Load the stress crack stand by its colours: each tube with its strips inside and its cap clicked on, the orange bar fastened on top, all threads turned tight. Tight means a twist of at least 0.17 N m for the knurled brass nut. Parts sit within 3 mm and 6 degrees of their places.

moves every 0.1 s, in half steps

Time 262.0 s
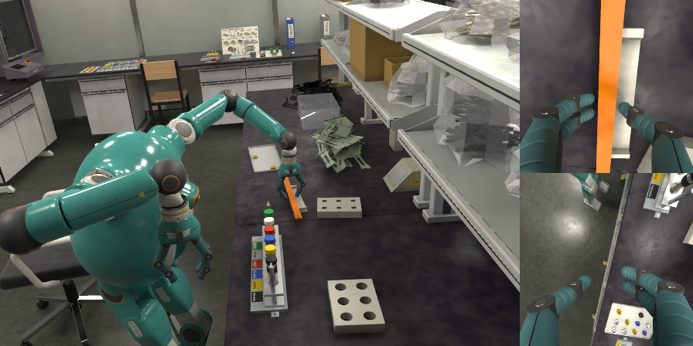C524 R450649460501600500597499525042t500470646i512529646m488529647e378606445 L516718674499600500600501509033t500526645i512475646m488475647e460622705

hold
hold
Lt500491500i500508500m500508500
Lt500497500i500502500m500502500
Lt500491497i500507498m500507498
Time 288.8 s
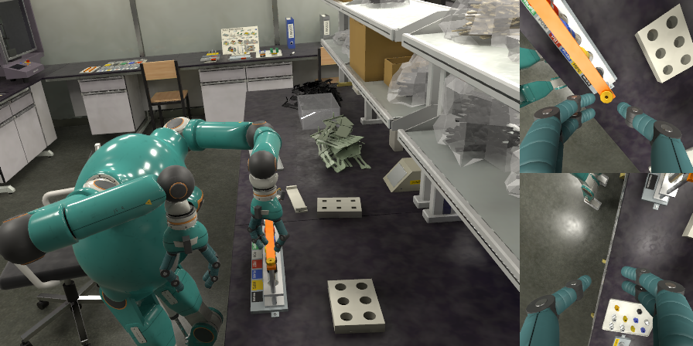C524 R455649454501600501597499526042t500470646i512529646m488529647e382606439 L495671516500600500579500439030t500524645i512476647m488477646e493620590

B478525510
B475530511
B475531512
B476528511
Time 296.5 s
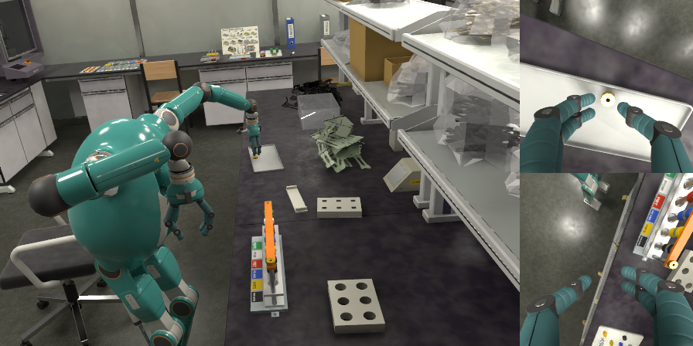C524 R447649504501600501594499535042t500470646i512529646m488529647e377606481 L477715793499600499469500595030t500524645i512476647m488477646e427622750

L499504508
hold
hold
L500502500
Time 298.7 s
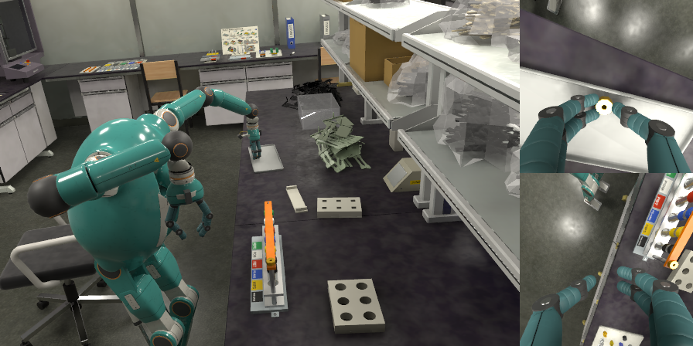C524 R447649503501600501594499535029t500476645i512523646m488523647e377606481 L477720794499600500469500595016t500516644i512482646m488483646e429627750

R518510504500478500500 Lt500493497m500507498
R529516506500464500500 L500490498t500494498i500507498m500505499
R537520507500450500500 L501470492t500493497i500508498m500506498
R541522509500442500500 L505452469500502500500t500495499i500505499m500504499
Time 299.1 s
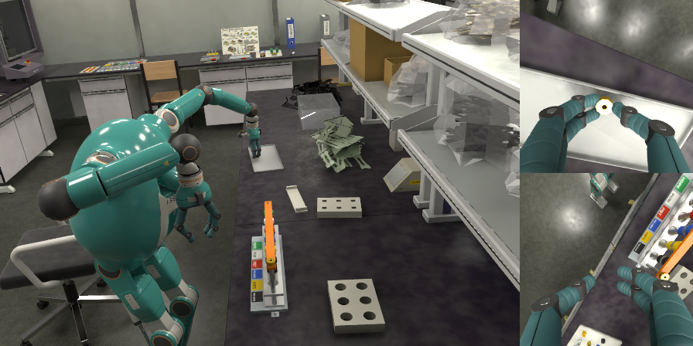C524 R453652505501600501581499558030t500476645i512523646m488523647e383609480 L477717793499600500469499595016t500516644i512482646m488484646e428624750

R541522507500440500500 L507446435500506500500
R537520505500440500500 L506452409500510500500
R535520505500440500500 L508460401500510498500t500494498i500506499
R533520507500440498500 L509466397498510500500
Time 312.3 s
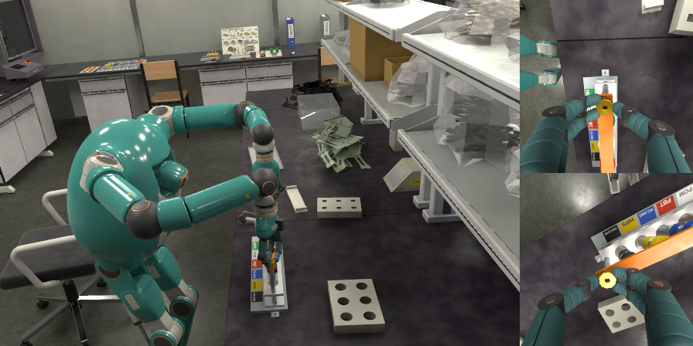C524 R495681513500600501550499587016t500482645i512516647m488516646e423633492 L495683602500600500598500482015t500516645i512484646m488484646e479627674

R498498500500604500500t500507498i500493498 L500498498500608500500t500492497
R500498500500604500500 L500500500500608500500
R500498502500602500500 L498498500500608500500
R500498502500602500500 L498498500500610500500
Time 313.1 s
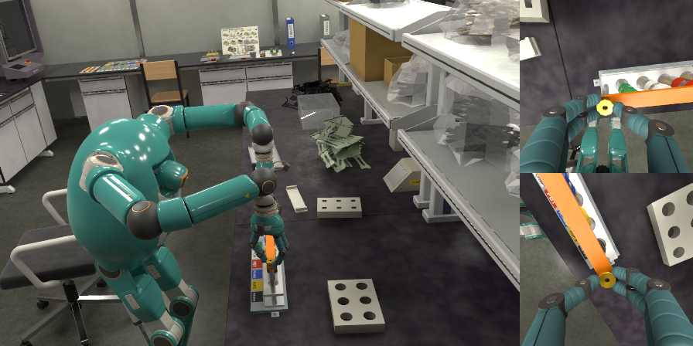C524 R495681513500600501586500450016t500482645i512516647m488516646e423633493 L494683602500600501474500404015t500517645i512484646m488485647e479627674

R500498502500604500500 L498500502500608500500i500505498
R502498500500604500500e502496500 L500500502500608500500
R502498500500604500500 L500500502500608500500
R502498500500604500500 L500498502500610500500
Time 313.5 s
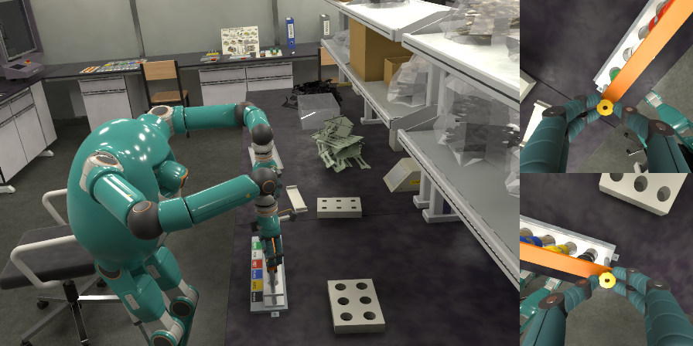C524 R495681514500600501525501403016t500482645i512516647m488516646e424633493 L494683602500600500411500454015t500517645i512485646m488485647e479628674

R502498500500604500500 L500498502500610500500t500493498m500506498
R502498500500604500500 L500500502500608500500m500505498
R502498500500604500500 L500500502500608500500t500492497i500506498m500506498
R502498500500604500500e500498502 L500498502500610500500t500493497i500505498m500505498
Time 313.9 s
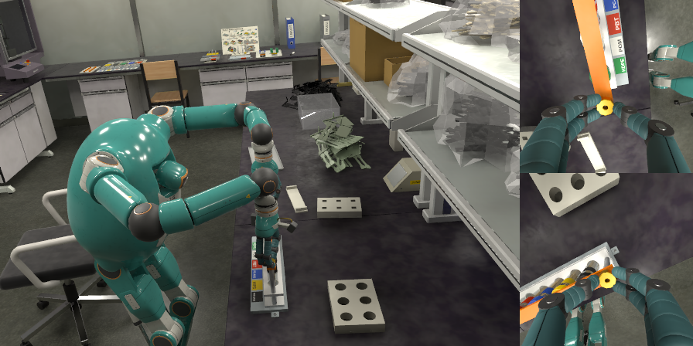C524 R496681514500600501449501414016t500482645i512516647m488516646e424635493 L494683602500600500406500534015t500517645i512485646m488485647e479628675

R502498500500596500500 L500498502500610500500
R502498500500560500500 L502500502500608500500t500492497i500506498m500506498
R500500500500522500500t500507497i500492497 L502500502500600500500m500507497
Rt500508497i500491497m500495499 L500498502500564500500
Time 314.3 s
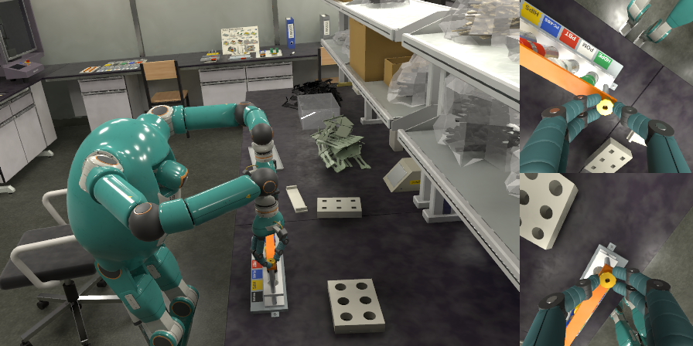C524 R496681513500600501416501446016t500483645i512516647m488516646e424635493 L494683602500600500459500591015t500517645i512485646m488485647e479628675

R500498500t500507497i500492497m500496499 Lt500494498i500505499m500505498
Rt500506498i500493498m500497499 L500498500
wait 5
R500496500
hold
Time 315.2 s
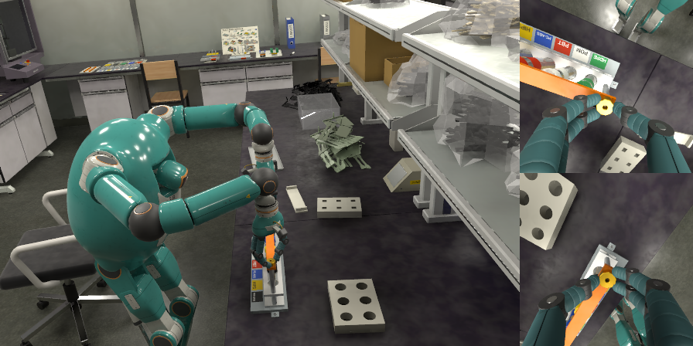C524 R496681513500600501416501446016t500483645i512516647m488516647e424635493 L494683602500600500468500595015t500517645i512485647m488485647e479628675

hold
Rt500505498i500494498m500498499 Lt500495499i500504499m500504499
R500496500500498500500t500502500i500498500m500499500 L500496500500498500500t500498500i500501500m500501500
R500494500500492500500t500499500i500501500m500501500 L500496500500490500500t500501500i500499500m500499500
R500496500500480500500t500498500i500502500m500502500 L500498500500478500500t500502500i500498500m500498500
R500498500500448500500t500497500i500503500m500503500 L500498500500444500500t500503499i500497499m500497499
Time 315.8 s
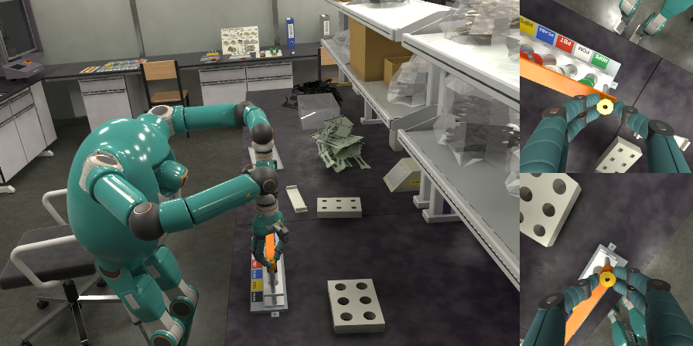C524 R496680513500600501420501440019t500481646i512517648m488517647e424634493 L494682602500600500460500592018t500519646i512483647m488483647e479628675

R500502502500414500500t500495500i500504500m500504500 L500500500500410500500t500504500i500496500m500496500
R500502502500400500500t500495500i500506500m500505500 L500502500500396500500t500505500i500493500m500494500
R498502500500398500500i500504499e500492498 L498500498500392500500i500495500
R498500500500398500500 L498500498500392500500
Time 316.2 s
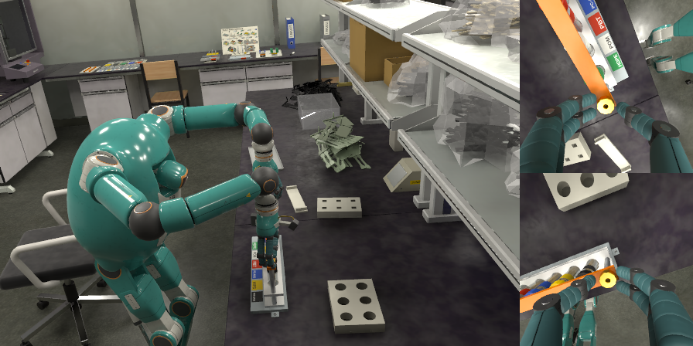C524 R496681514500600501478501402029t500476646i512523647m488522647e424634493 L494682602500600500409500541029t500523646i512477647m488478647e479628675

R498498500500398500500 L498500498500394500500
R498498500500398500500 L500500498500392500500
R498500500500398500500 L502498498500392500500
R498500498500400500500 L502498498500392500500
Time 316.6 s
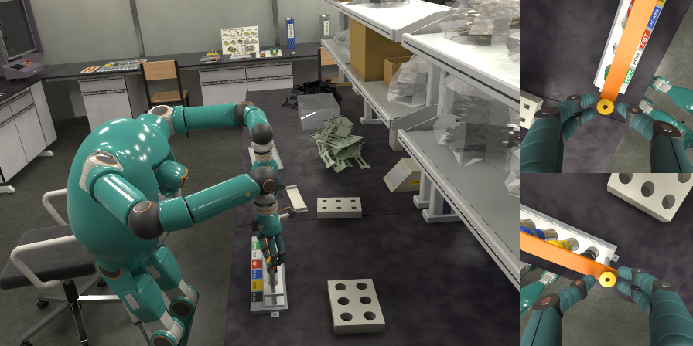C524 R495680514500600501553501415030t500475646i512523647m488523647e424634493 L494682602500600501408500461031t500524646i512476647m488477647e479628674

R500500498500400498500 L500500500500392500500
R500498498500398498500e496492496 L500500500500392500500
R498500498500398500500 L502500500500392500500
R500500500500398500500 L502500500500392500500
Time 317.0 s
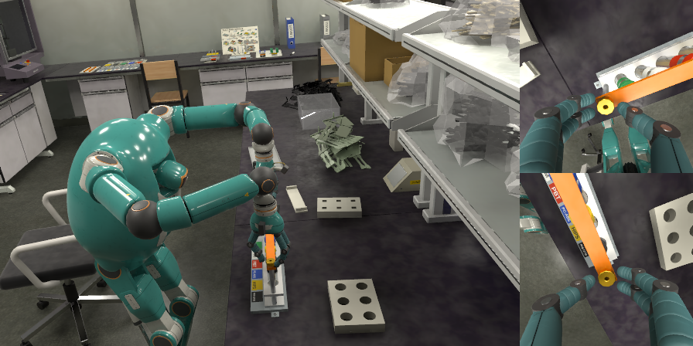C524 R495680513501600501597499476030t500475646i512523647m488523647e423633492 L494682602499600500466500406031t500524646i512476647m488477647e479628674

R500500500500398500500 L502500500500394500500
R500498498500398500500 L502498500500392500500
R500500498500398500500 L502498500500392500500
R500500500500398500500e502492500 L500500500500392500500
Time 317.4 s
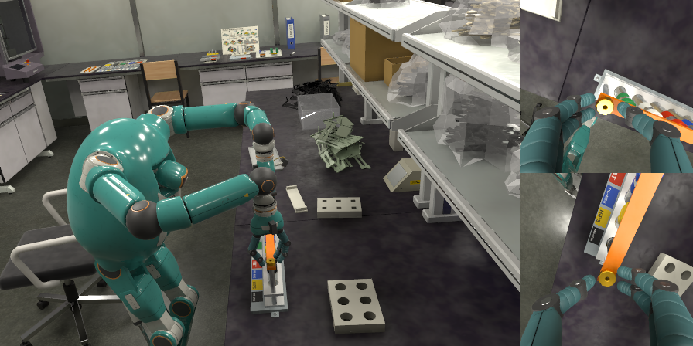C524 R495680513501600501586499551030t500475646i512523647m488523647e423633492 L495682602499600500545501411031t500524646i512476647m488477647e479628674

R502500500498398500500 L500500502500392500500
R502498500500398500500 L502500502500392500500
R502500500500398500500 L502498500500392500500
R502500498500398500500 L500500500502392500500
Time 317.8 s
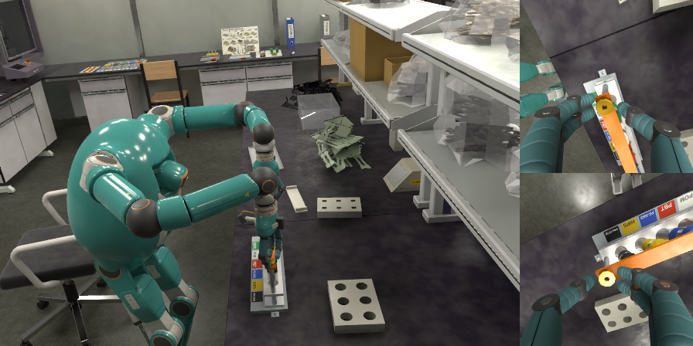C524 R495680513501600501526499597030t500475646i512523647m488523647e423632492 L495682602499600500596501472031t500524646i512476647m488477647e479627674

R502500498500398500500 L498500502502392500500
R502502500500398500500 L500500502500394500500
R500502502500404500500 L500500502500392500500
R500502502500442500500e500494500 L498502502500392500500e500492504
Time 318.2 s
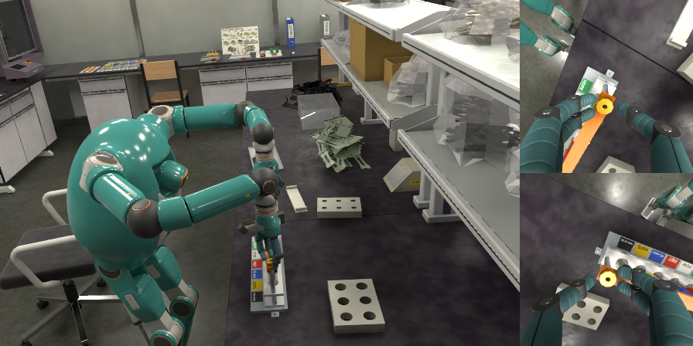C524 R496681513500600501453499588030t500475646i512523647m488523647e424632493 L495682602499600501586500551031t500524646i512476647m488477647e479627674

R500500500500480500500 L498502502500400500500
L500500500500438500500
L500500500500478500500
L500500500
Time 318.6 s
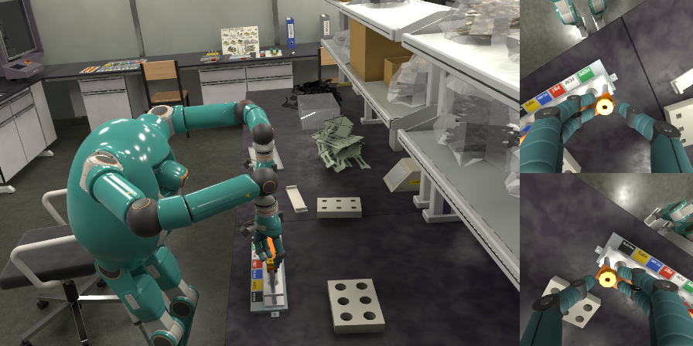C524 R496681513500600501445499583030t500475646i512523647m488523647e424631493 L494682602499600501552500585031t500524646i512476647m488477647e479626675

hold
Rt500505500i500496500m500495500 Lt500495500i500505500m500505500
Rt500506500i500490500 Li500511500m500511500
R500502498498502500500t500506500i500495500m500494500 L500500500500502500500t500495500i500506500m500505500
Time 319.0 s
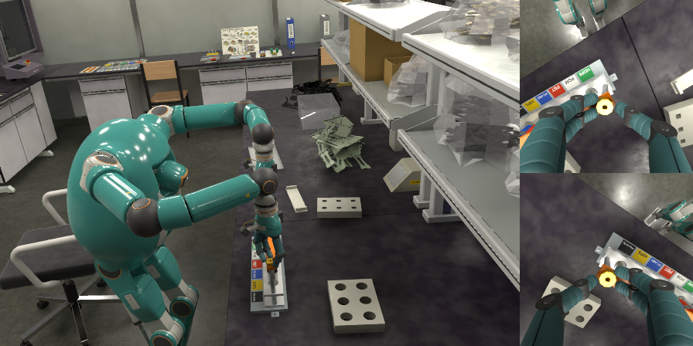C524 R496681513500600501445499584021t500480646i512518647m488519647e424631493 L494682602500600501552500585021t500520646i512482647m488482647e479626675

R500502498498508500500t500506500i500495500m500494500 L500500500500506500500t500495500i500506500m500506500
R500500500500518500500t500503500i500499500m500497500 L500500500500518500500t500495500i500501500m500501500
R500500500500550498500t500503499i500496499m500497499 L502500500500554500500t500498499i500503499m500503499
R500500500500584498500t500506497i500494498m500495498 L502500500500590500500t500496498i500505498m500505498
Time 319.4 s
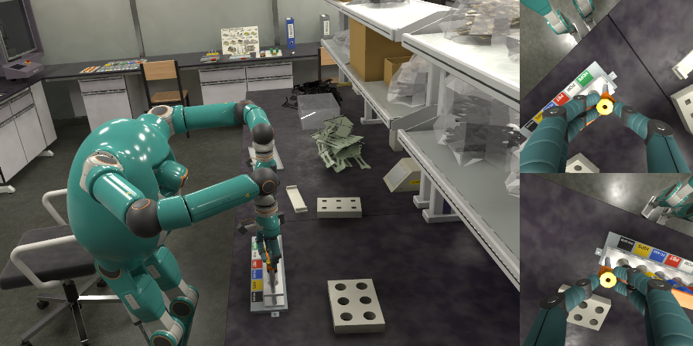C524 R496681513501600500471500596018t500483646i512517647m488517647e423632492 L495682602499600501575500566017t500518646i512484647m488483647e479626675

R500500500500598500500t500508496i500492497m500493497 L502500498500604500500t500493497i500508497m500508497
R500500500500602500500t500508496 L502500498500606500500t500494498i500506498m500507498
R500500500500602500500e498496500 L502500500500608500500t500494498i500506498
R500498500502602500500t500508497 L500500498500610500500t500493498i500507498m500507498
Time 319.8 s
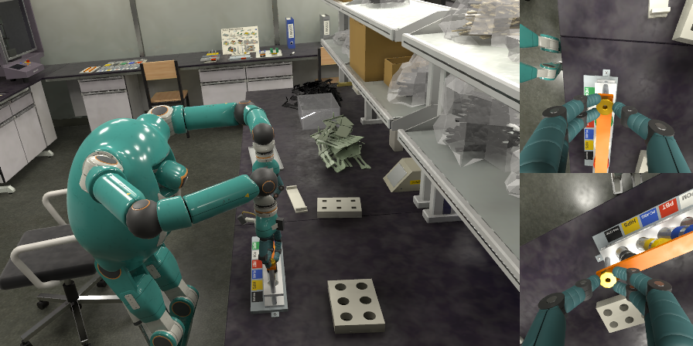C524 R495681513500600500546500589016t500483645i512517647m488516646e423632492 L495682602499600500600501490015t500517645i512485647m488484647e479627674

R500498500500602500500 L500500498500608500500
R500500500500602500500 L500500498500608500500t500494498i500506498m500506498
R500498500500604500500 L500500500500610500500
R500498500500602500500 L500500500500608500500
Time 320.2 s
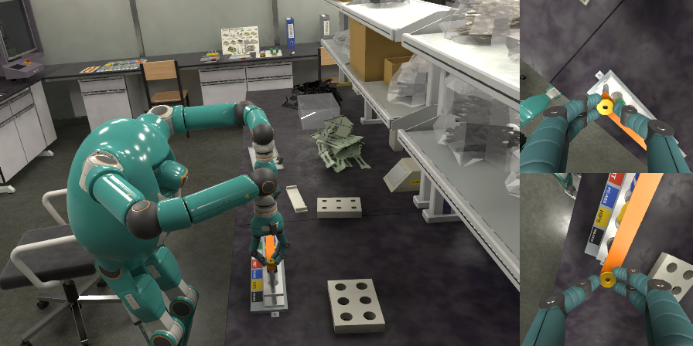C524 R495681513500600501595500531016t500483645i512517646m488516646e423633493 L494683602499600501561501420015t500517645i512485647m488484647e479627674

R500498500500602500500e500496500 L500500500500608500500t500493497m500507498
R500498500500602500500 L500500500500608500500t500492497i500507498
R502498500500602500500 L500500500500608500500m500508497
R502498500500604500500 L500500500500610500500t500491496i500507497
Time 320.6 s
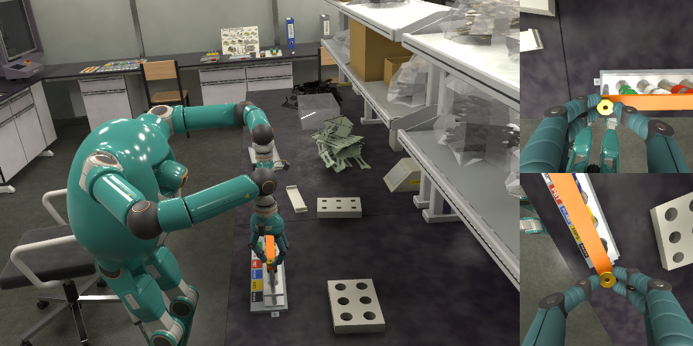C524 R495681513500600501590501456016t500483645i512516646m488516646e423633493 L494683602499600501483501401015t500517645i512485647m488485647e479627674

R502498500500604500500 L498500500500610500500
R502498500498602500500e502498500 L498500500500608500500
R502498500498602500500 L500498500500608500500t500494498i500504499m500505498
R502498500500602500500 L500498502500608500500
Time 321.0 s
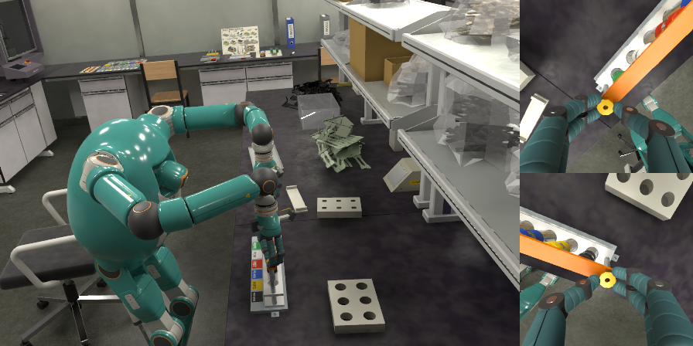C524 R495681514500600501533501406016t500483645i512516646m488516646e424634493 L494683602500600501416500446015t500517645i512485647m488485647e479628674

R502498500500602500500 L500498502500610500500
R502498500500602500500e500498500 L500500502500608500500
R502498498500604500500 L500500502500608500500
R502498498500604500500 L500498502500608500500i500505498
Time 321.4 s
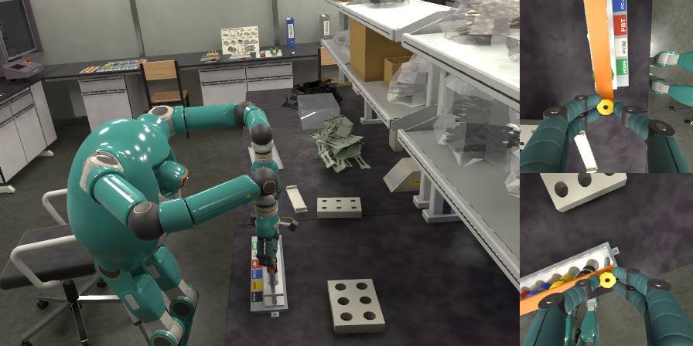C524 R496681514500600501457501410016t500483645i512516646m488516646e424634493 L494683602500600500403500524015t500518645i512485647m488485647e479628675

R502498498500602500500 L500498502500610500500t500492497m500506498
R502498498500596500500 L500500502500610500500t500491497i500506498
R500498500500560500500 L500500502500608500500t500490496i500507497m500507497
R500498500 L502498502502600500500
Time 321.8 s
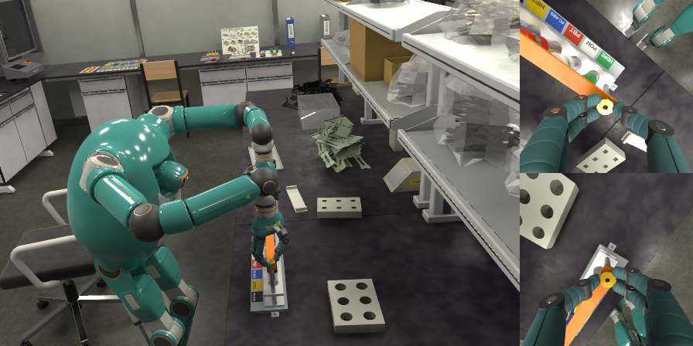C524 R496681513500600502416501446016t500483645i512516646m488516646e424635493 L494683602500600500452500588015t500517645i512485647m488485647e479628675

R500498500498502500500 L502498502502564500500
L500498500500522500500t500491497
R500498500500500500500
Lt500493497i500506498m500507498
